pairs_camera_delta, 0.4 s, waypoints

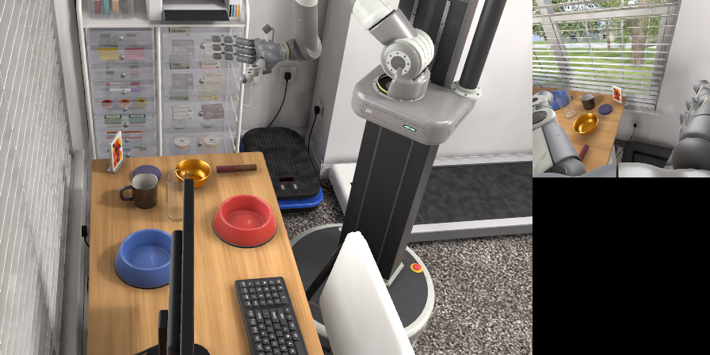R -124 -356 2002, -92 25 -32, -40 -55 73, 152, tips 0 -119 157, 30 118 161, 0 118 161, -30 118 161. Camera 1310, 9 -77 -63

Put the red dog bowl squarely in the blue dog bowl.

position x=+4 y=+20 z=-8 rotation rx=+0.8 ry=-0.2 rz=-1.3 thumb thumb_x=+0 thumb_y=+6 thumb_z=+5 index index_x=+0 index_y=-5 index_z=+2 middle middle_x=+0 middle_y=-5 middle_z=+2 ring ring_x=+0 ring_y=-5 ring_z=+2
